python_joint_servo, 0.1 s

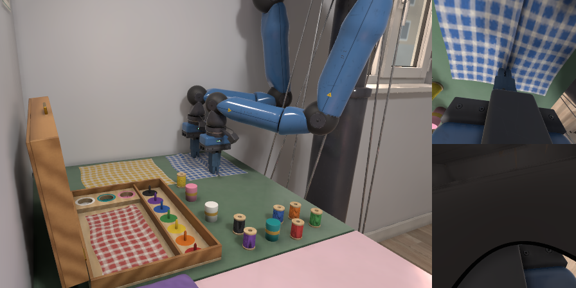R joints 15 -19 116 0 -97 74, 310 -280 13, 0 0 -100, -100 0 0, 2. L joints -54 8 89 0 -97 -36, 317 -110 13, -1 0 -100, -100 0 1, 2. Torso joints 706. Base. Camera 814 795 410, -46 -84 -29, -88 47 5
right.servo_j([0.270, -0.328, 2.019, -0.003, -1.687, 1.297])
right.gripper.move(0.002)
left.servo_j([-0.938, 0.131, 1.558, 0.007, -1.690, -0.630])
left.gripper.move(0.002)
torso.move(0.706)
base.move(0.000, 0.000, 0.000)

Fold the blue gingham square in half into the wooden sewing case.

right.servo_j([0.269, -0.329, 2.056, -0.003, -1.724, 1.297])
right.gripper.move(0.005)
left.servo_j([-0.937, 0.129, 1.594, 0.007, -1.726, -0.631])
left.gripper.move(0.005)
